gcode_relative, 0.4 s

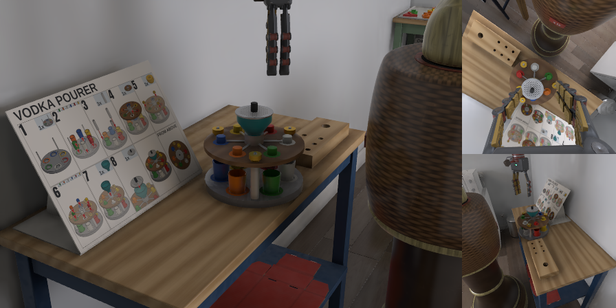R 407 29 1125, 0 -1 -100, -47 88 -1, 79. Camera 37 1176 1448, 35 -84 -41, -93 -38 -1

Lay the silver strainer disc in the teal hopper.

G91 G1 X-50.8 Y8.0 Z13.8 A0.0 B0.0 C0.0 S100.1
